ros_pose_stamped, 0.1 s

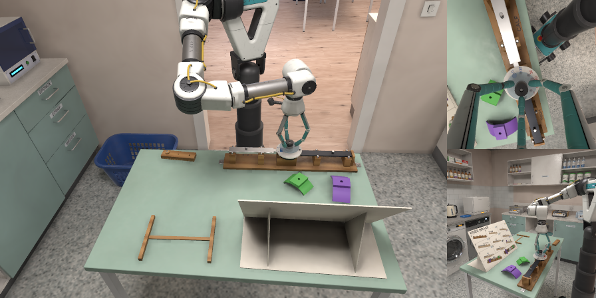R 361 16 113, 0 0 -100, -32 95 0, 37, tips 0 -25 199, 22 12 199, -21 13 199. Base. Camera 1171 -495 877, -74 22 -64, 34 94 -7
pose: {position: {x: 0.3605, y: 0.0162, z: 0.1130}, orientation: {x: 0.163, y: -0.987, z: 0.002, w: 0.001}}
gripper: {position: 0.0371}
thumb: {thumb_x: 0.0000, thumb_y: -0.0252, thumb_z: 0.1989}
index: {index_x: 0.0220, index_y: 0.0123, index_z: 0.1993}
middle: {middle_x: -0.0211, middle_y: 0.0125, middle_z: 0.1988}
base: {forward: 0.0000, left: 0.0000, turn_left: 0.000}

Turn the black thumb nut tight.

pose: {position: {x: 0.3609, y: 0.0164, z: 0.1137}, orientation: {x: 0.390, y: -0.921, z: 0.001, w: 0.001}}
gripper: {position: 0.0374}
thumb: {thumb_x: 0.0000, thumb_y: -0.0248, thumb_z: 0.1989}
index: {index_x: 0.0221, index_y: 0.0124, index_z: 0.1993}
middle: {middle_x: -0.0218, middle_y: 0.0125, middle_z: 0.1993}
